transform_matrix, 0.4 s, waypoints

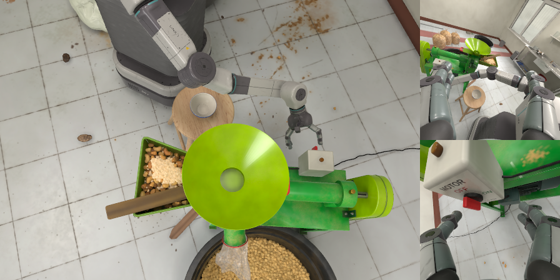R 871 -307 594, 58 -40 -71, -81 -37 -46, 101, tips 0 -60 145, 12 58 147, -12 59 147. L 487 31 1236, 13 -94 -30, -89 -24 39, 126, tips 0 75 145, 12 -74 147, -12 -74 147. Camera 646 -827 1817, -10 28 -96, 89 45 4
right matrix: 0.084 -0.808 0.584 0.871 -0.839 -0.373 -0.395 -0.307 0.537 -0.457 -0.709 0.594; gripper: 0.101; thumb: 0.000 -0.060 0.145; index: 0.012 0.058 0.147; middle: -0.012 0.059 0.147
left matrix: 0.437 -0.890 0.126 0.487 -0.221 -0.243 -0.945 0.031 0.872 0.385 -0.303 1.236; gripper: 0.126; thumb: 0.000 0.075 0.145; index: 0.012 -0.074 0.147; middle: -0.012 -0.074 0.147

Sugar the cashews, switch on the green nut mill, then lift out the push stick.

right matrix: 0.082 -0.805 0.588 0.878 -0.836 -0.377 -0.399 -0.326 0.542 -0.459 -0.704 0.585; thumb: 0.000 -0.059 0.145
left matrix: 0.437 -0.890 0.126 0.486 -0.222 -0.243 -0.944 0.031 0.871 0.385 -0.304 1.236
